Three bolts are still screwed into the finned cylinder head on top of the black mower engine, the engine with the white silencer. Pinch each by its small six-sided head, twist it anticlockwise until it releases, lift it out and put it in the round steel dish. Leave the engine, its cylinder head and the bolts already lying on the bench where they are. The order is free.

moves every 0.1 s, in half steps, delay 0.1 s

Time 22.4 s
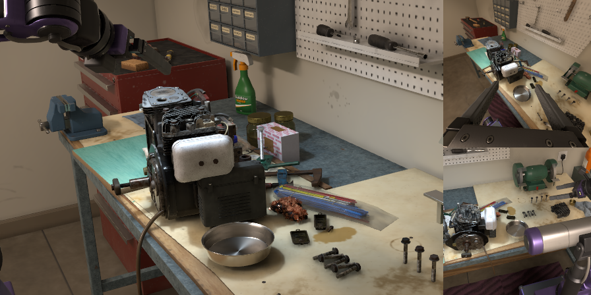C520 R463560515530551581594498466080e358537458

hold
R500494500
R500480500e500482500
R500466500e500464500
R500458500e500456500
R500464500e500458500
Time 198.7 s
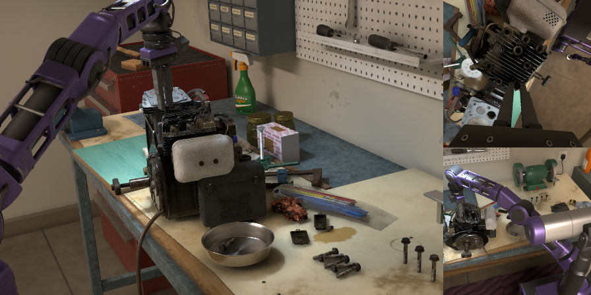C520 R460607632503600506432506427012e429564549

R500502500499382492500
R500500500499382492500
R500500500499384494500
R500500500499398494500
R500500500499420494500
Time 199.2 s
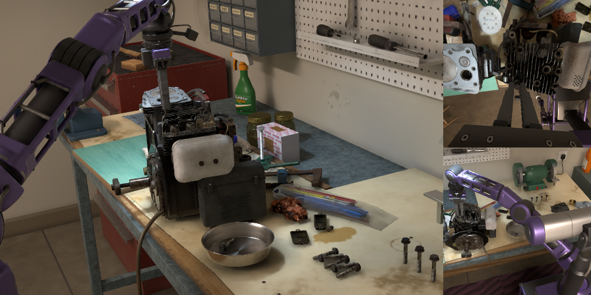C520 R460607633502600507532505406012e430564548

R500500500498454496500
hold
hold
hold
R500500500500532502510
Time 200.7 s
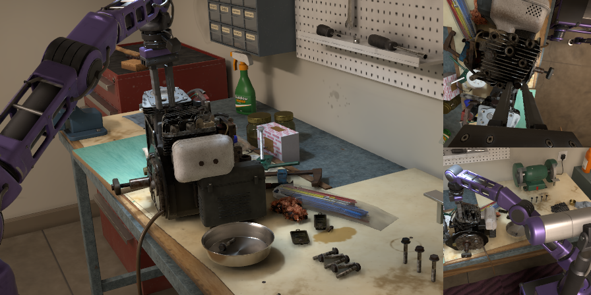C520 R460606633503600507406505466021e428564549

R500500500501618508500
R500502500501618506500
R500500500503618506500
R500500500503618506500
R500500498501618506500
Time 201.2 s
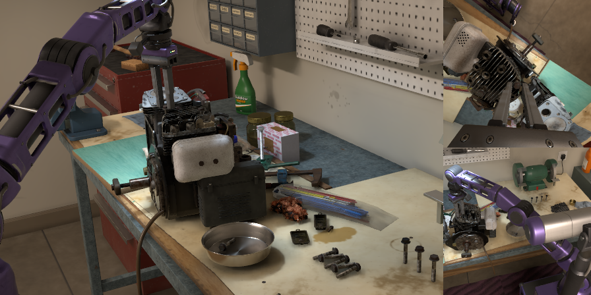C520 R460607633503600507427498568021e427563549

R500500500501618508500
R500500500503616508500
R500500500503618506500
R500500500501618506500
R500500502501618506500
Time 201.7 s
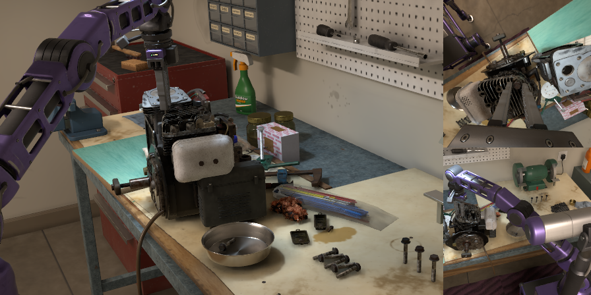C520 R460606632503600506528493596021e425563550

R500500500501618506500
R500500500503618506500
R500500500503612506500
R500500500501582506500
R500500500502546502479
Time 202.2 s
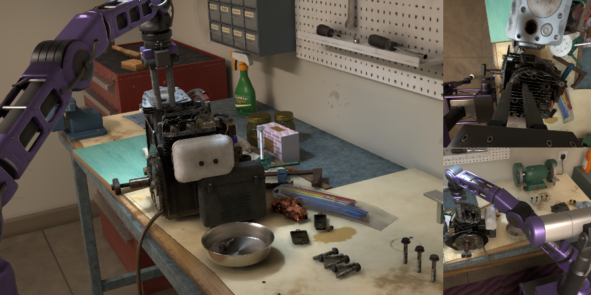C520 R460606633503600506597496524021e423563551

R500502500500508500500
R498500500500476498500
R500500500498434496500
R500500500499400494500
R500500500497386494500
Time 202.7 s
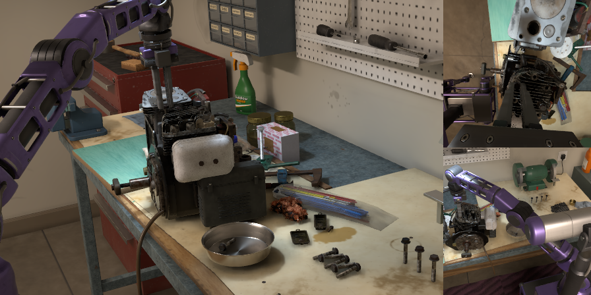C520 R460607632503600506590495544012e423563550

R502500500499382494500
R502500500499382494500
R502500500499382492500
R500500500499382492500
R500500500499382492500
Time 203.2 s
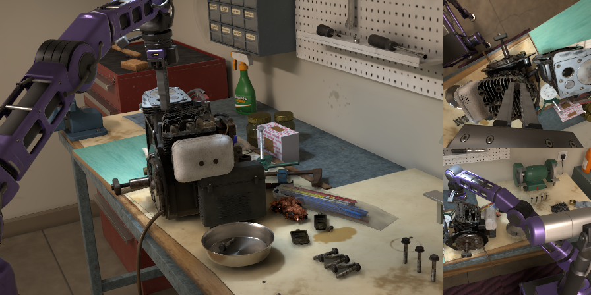C520 R460607632502600506502494600012e425563550

R502500500499382492500
R502500500499382492500
R500500500497384494500
R500500500497382494500
R500500500499382492500
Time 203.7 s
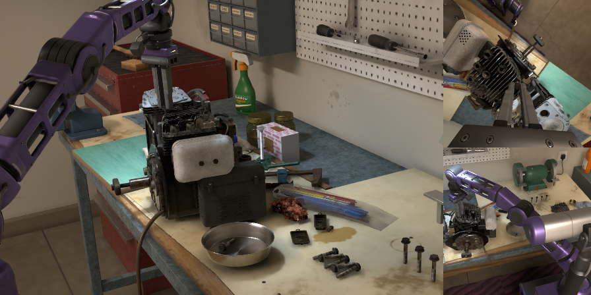C520 R460606632502600506412499548012e426563549

R500500500499382492500
R500500500497382492500
R500500500497382492500
R500500500499382492500
R500500500499382492500
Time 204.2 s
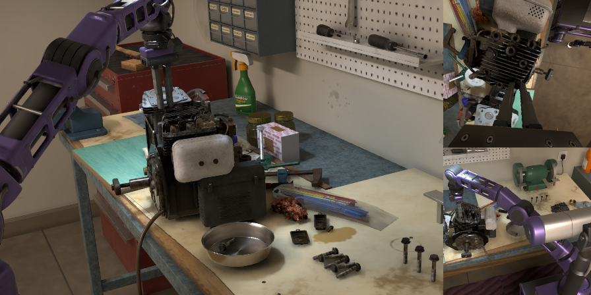C520 R460606632503600506418506443012e428564549

R500500500499382492500
R500500500499382494500
R500500500499382494500
R500500500499386492500
R500500500499400492500
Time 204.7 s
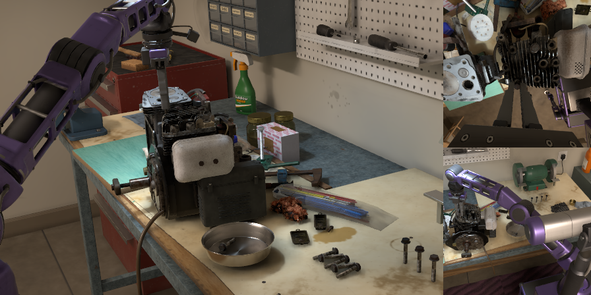C520 R460606632502600506513506401012e429564548

R500500500498420496500
R500498500498452498500
hold
hold
hold
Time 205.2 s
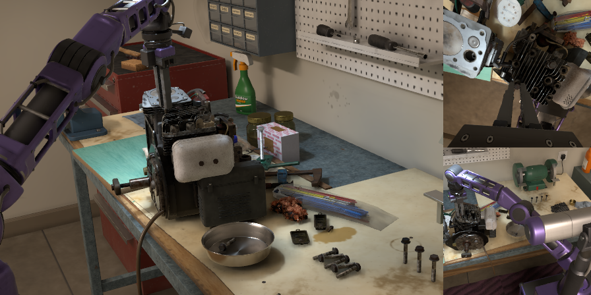C520 R460606633503600506558503419012e430565549

R500500500502532502510
R500500500502566504509
R500500500502592504500
R500500502501608506500
R500498500503616506500
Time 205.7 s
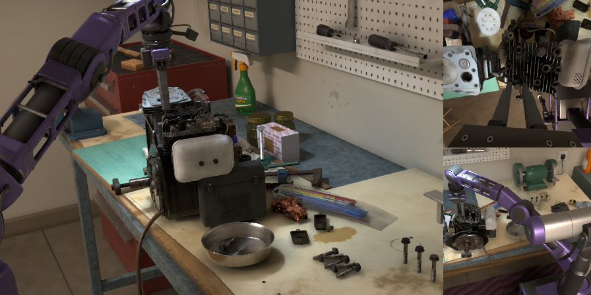C520 R460606633503600506509506401021e429564548

R500500500503618506500
R498500500501618508500
R500502500501618508500
R502502500501618506500
R500498498503618506500
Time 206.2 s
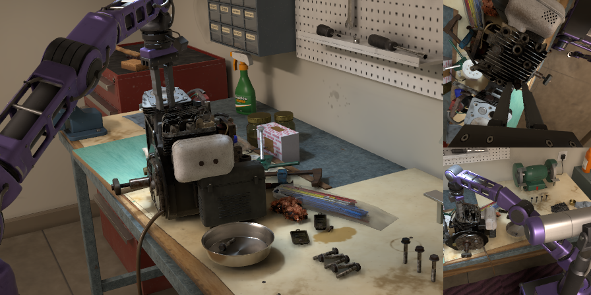C520 R460606633503600507416506447021e428564549

R498500500503618508500e504496498
R500500500501618508500
R502500500501618508500
R500500500501618506500
R500500500501618506500
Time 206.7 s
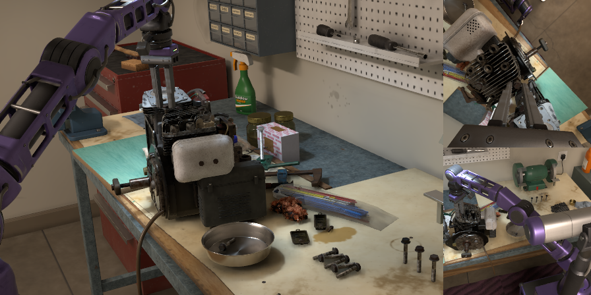C520 R460606633503600507414499551021e427564549

R500502500503618506500
R500502500503618508500
R498498500503618508500
R500500502501618508500
R500498500501618506500
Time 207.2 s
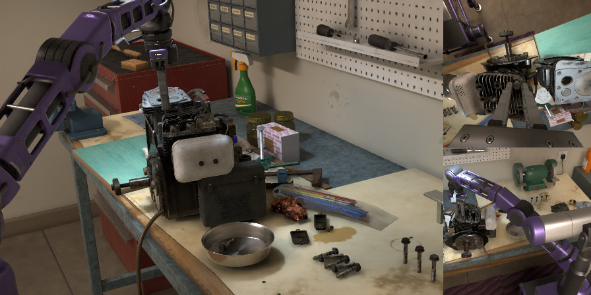C520 R460606633503600507506493600021e426563549

R500500500503618506500
R498500500503618506500
R500500500503618506500
R502500500501612506500
R502500500501582506500
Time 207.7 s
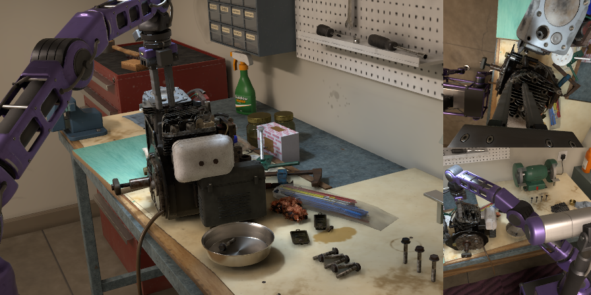C520 R460606633503600507591494540021e424562550

R500500500502546504479
R500500500500508500500
R500500500500476498500
R500500500498434496500
R500500500499400494500
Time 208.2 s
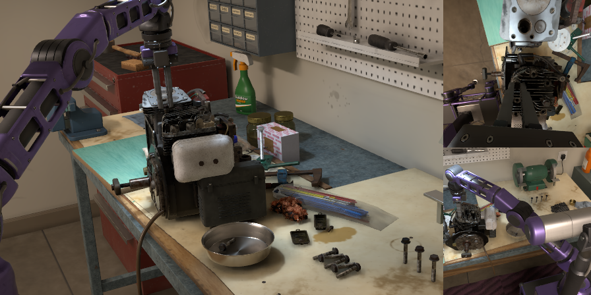C520 R460606632503600507597496526012e424563550

R500500500499386492500
R500500500499382492500
R500500500497382492500
R500500500497382492500
R500500500499382492500
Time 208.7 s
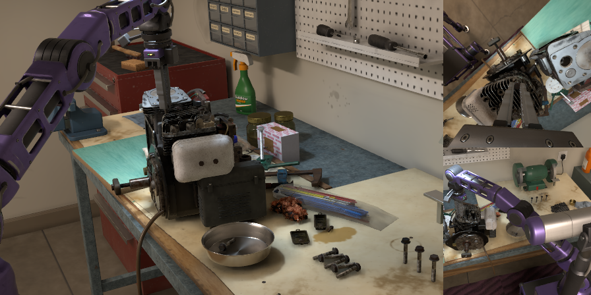C520 R460606632503600506524493597012e425563550

R500500500499382494500
R500500500499382494500
R500500500497382492500
R500500500497382492500
R500500500499382492500
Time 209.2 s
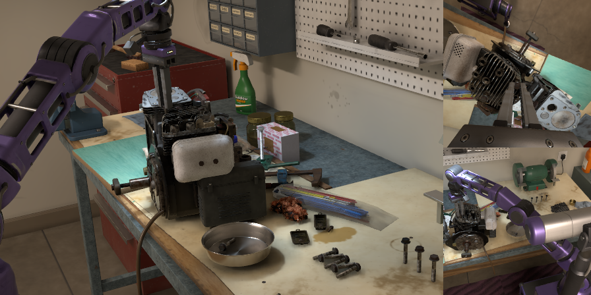C520 R460606632503600507424498565012e426563549

R500500500499382494500
R500500500497382492500
R500500500497382492500
R500500500499382492500
R500500500499382492500
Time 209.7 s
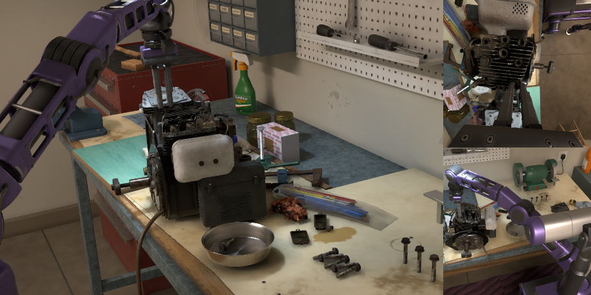C520 R460606632502600507407505463012e428563548

R500500500499382492500
R500500500497382492500
R500500500499382492500
R500500500499382492500
R500500500499386492500
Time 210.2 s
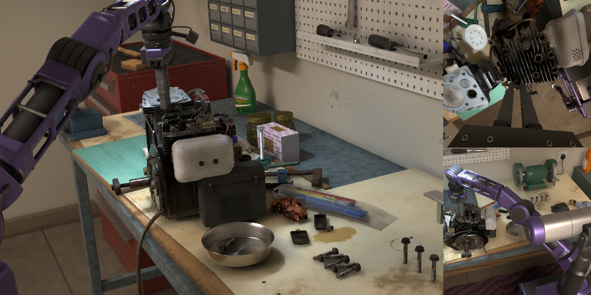C520 R460606632502600507492507401012e429564548

R500500500499400494500
R500498500498420496500
R500498500500454496500
R500498500500484498500
hold
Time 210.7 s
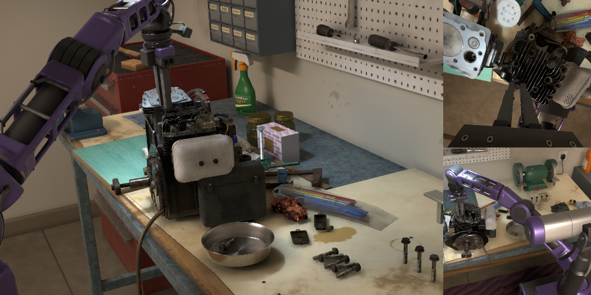C520 R460606632503600507558504418012e430564548

R500498500500500500500
R500498500500506500510
R500498500502532502509
R500500500502562504500
R500500498501590506500
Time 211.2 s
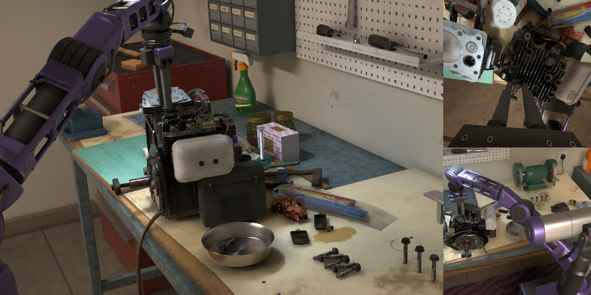C520 R460606632503600507544505410021e430564548

R498502502501608506500
R500500500501616506500
R500500500501618508500
R500500500501618508500
R500500500501618506500
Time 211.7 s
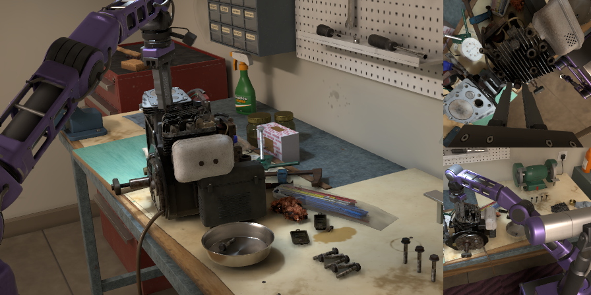C520 R460606632503600507446507416021e429564548

R500502500501618506500
R500500500503618506500
R500500500503618506500
R500500500503618508500
R500500500503618508500
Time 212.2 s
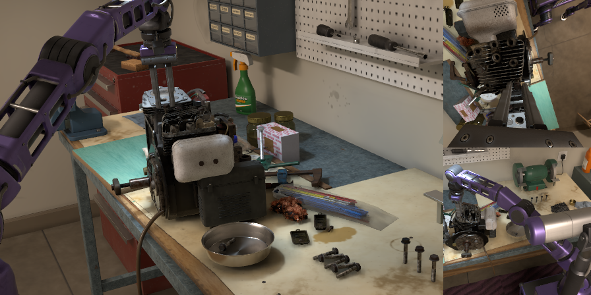C520 R460606632503600507400503509021e427563549

R500500500501618508500
R500500500501618508500
R502502500501618506500
R500500498501618506500
R500500500503618508500
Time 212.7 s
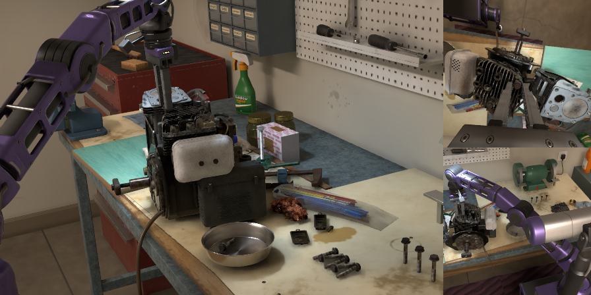C520 R460606632503600506463495593021e425563550

R500500500503618508500
R500498500503618506500
R498500502501618506500
R500500500501618508500
R502500500503618508500
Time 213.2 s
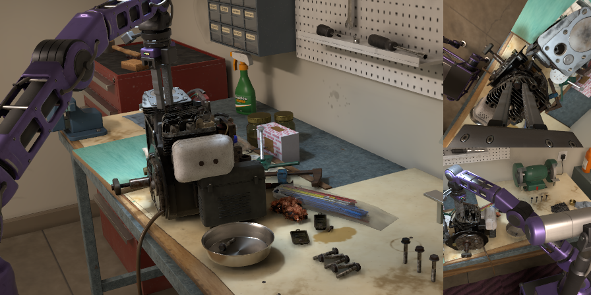C520 R460606633503600506566493575021e424563550

R500500500503612506500
R498500500502582504500
R500500502500546502479
R502498500500508500500
R500502500500476498500
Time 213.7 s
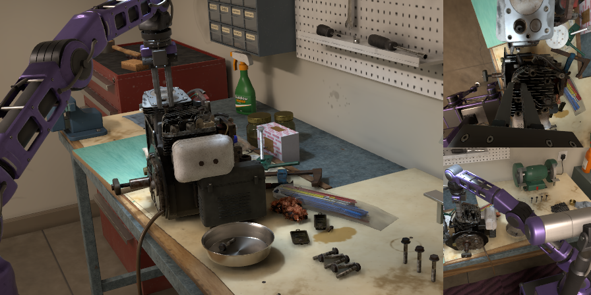C520 R460606633503600507599496512013e423563551

R500502498498434496500
R500502500497400494500
R502502500497384494500
R502502500499382494500e513498493
R502502500499382492500
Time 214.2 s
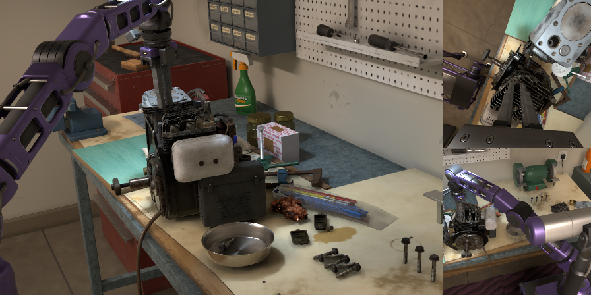C520 R460606633502600507563493578012e424563551

R502502500499382492500
R502502500497382492500
R502502500497382492500
R502502500499382492500
R502502500499382492500
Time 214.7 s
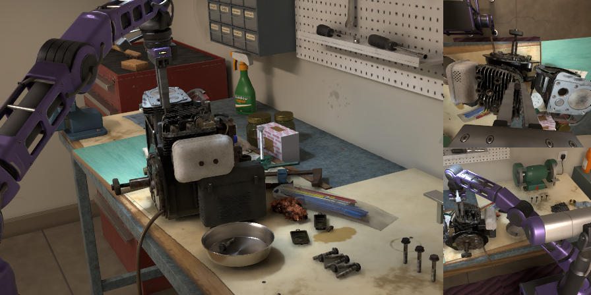C520 R460606632503600506459495591012e426563550

R502502500499382492500
R502502502497382492500
R502502502497382492500
R500502502499382492500
R500502502499382492500
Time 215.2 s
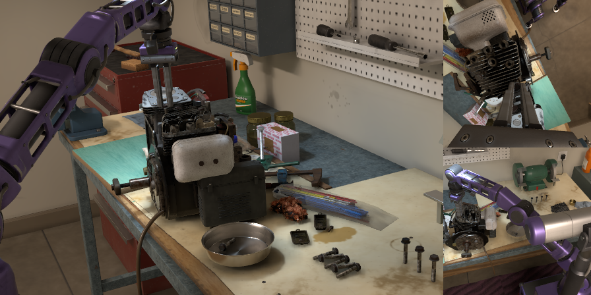C520 R460606632503600506400502505012e427563549

R500502502499382492500
R500502502499382492500
R500502502499382492500
R500502502497382492500
R500502500497382492500
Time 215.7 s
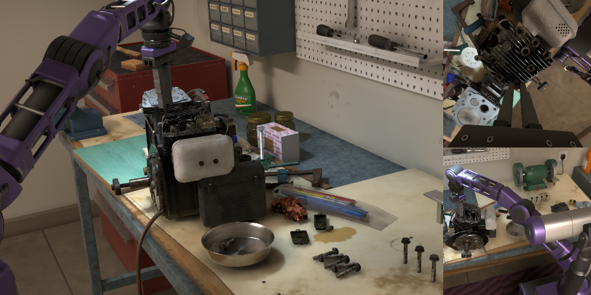C520 R460606632503600507450507414012e429563548

R500502500499382492500
R500502500499384494500
R498500500499400494500
R498500500499420494500
R498500500498454498500
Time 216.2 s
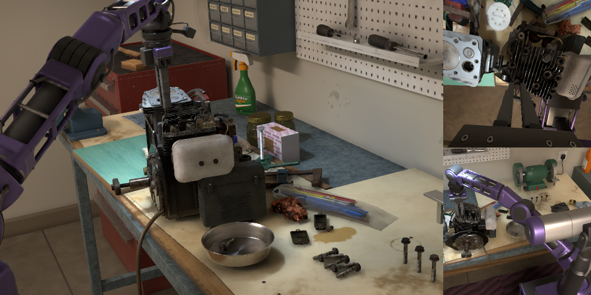C520 R460606633503600507546505411012e430564548

R500500500498484500500
hold
hold
R500500500502532502510
R500500500502566504509
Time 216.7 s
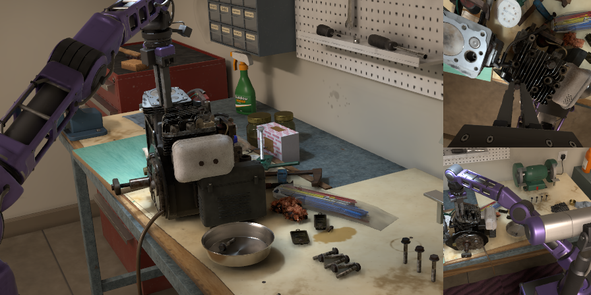C520 R460606633503600507556504417014e430565548

R500500500501592506500
R498500500503608506500
R500500500503616506500
R500498498501618508500
R500502502501618508500
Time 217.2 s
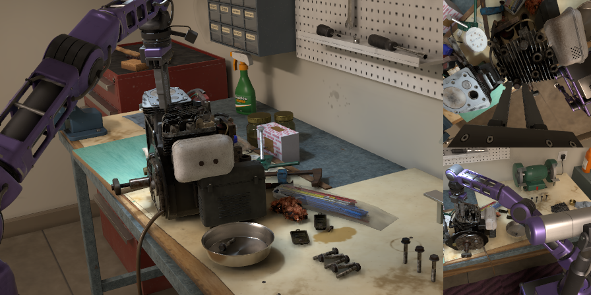C520 R460606632503600507466508406021e429562547

R500500500501618506500
R500500500503618506500
R500500500503618508500
R500498498503618508500
R500500500501618508500
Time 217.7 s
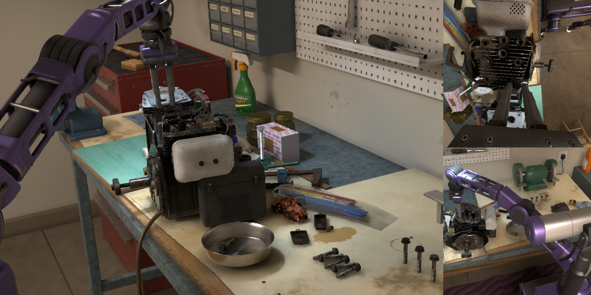C520 R460606632503600507401504488021e427562548

R500500500501618508500
R500502502503618508500
R500500500503618506500
R500498500503618506500e500498502
R500500500503618508500
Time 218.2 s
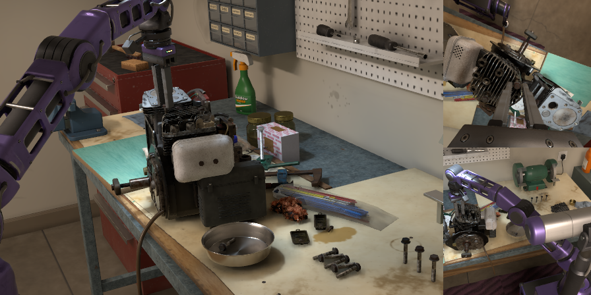C520 R460606633504600507444496583021e426562549

R502500498503618508500
R498500500503618508500
R498500500501618508500
R502500500501616508500
R500502502503616508500
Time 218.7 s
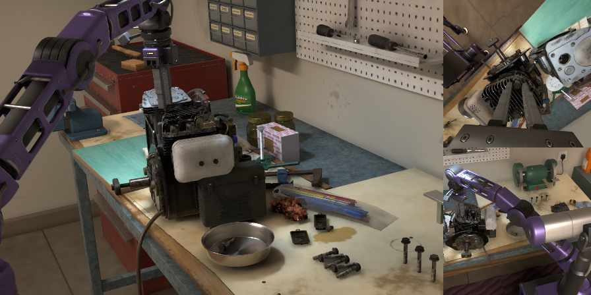C520 R460606632503600507538492592021e425562549

R500500500503618508500
R500498500503614506500
R500500500502582504500
R500500500502546502479
R500500500500508500500
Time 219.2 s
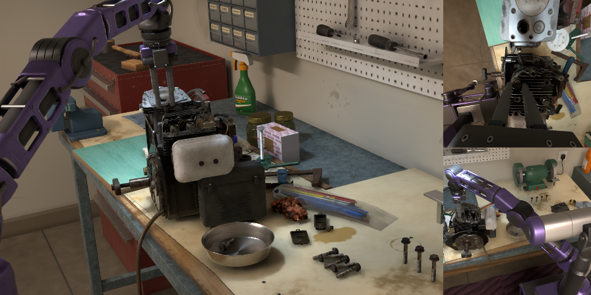C520 R460606632503600507599496515021e423562550

R500500500498476500500
R500502500498434496500
R500502500499400494500
R500502500497386492500
R502502500497382492500
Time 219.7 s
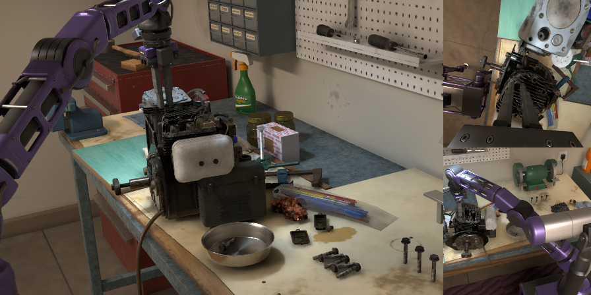C520 R460606632503600507585494553012e424562550

R502502500499382492500
R502502500499382492500
R502502500497382492500
R502502500497382492500
R502502500499382492500
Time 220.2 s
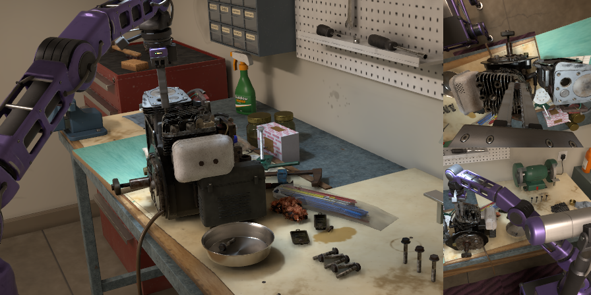C520 R460606632503600507480494598012e425562549

R502502500499382492500
R502502500497382492500
R502502500497382492500
R502502500499382492500
R502502500499382492500
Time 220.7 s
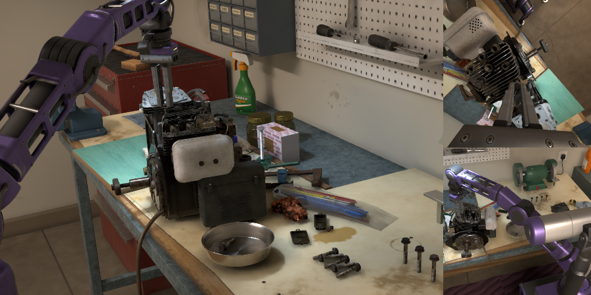C520 R460606632502600507404500527012e427563549

R502502502497382490500
R500502502497382490500
R500500502499382492500
R500500500499382492500
R500500500499382492500
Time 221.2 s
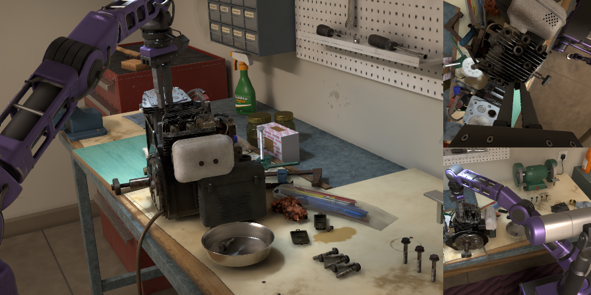C520 R460606632502600507432507427012e428563548

R500500500499382492500
R500500500499382492500
R500500500499386492500
R500500500499400492500
R500500500499420494500
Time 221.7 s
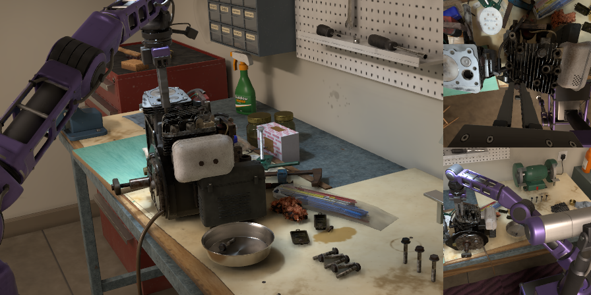C520 R460606632503600507532506405012e430564548

R500500500498454496500
R500500500500484500500
hold
R500500500500500500500
R500500500500506500510
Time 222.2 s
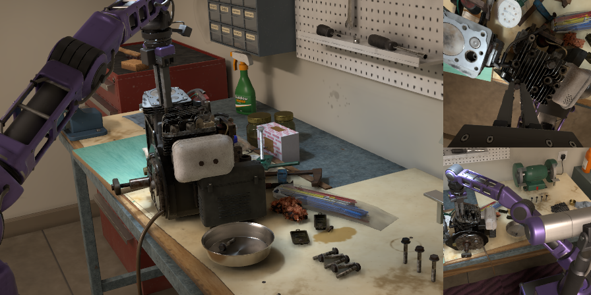C520 R460606633503600507558504419012e430564548

R500500500500532502509
R500500500502562504500
R500500500501590506500
R500498500503608506500
R500500502503616506500
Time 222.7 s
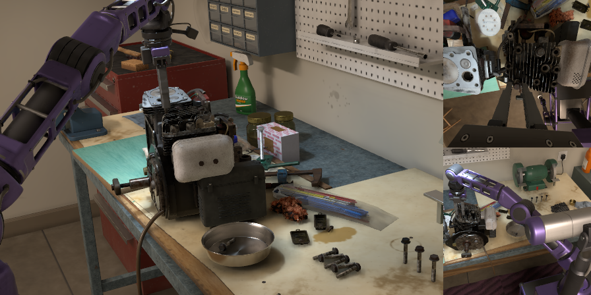C520 R460606632503600507509507401021e430564548

R500498498501618508500
R500500500501618508500
R500502500501618508500
R500500500503618508500
R500502500503618508500
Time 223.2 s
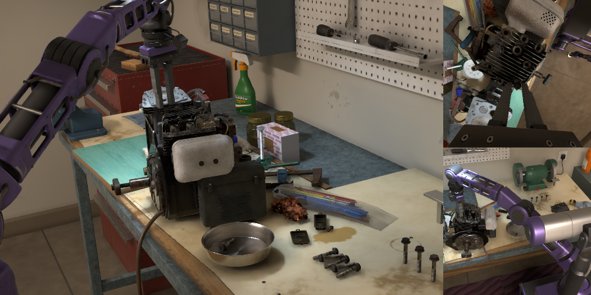C520 R460605632503600507416506447021e428563549

R498500500501618508500
R500498500501618506500
R500500500501618506500
R500500500503618508500
R500500500503618508500e502498498
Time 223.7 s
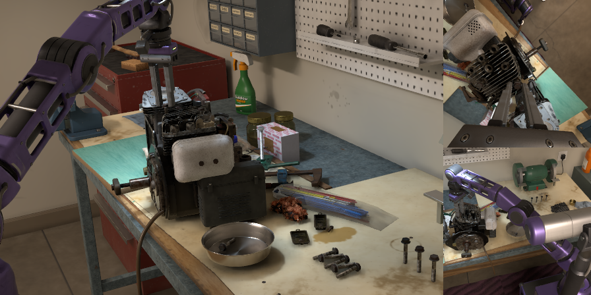C520 R460605632503600507414499551021e426563549

R500500500503618508500
R500500500503618508500
R500500500501616508500
R500500500501616508500
R500500500503618506500
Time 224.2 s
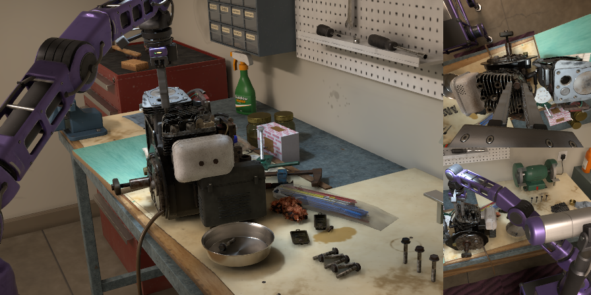C520 R460605633503600507506493600021e426563549

R500500500503618506500
R500500500503618508500
R500502500501618508500
R500498500501612506500
R500500502502582504500
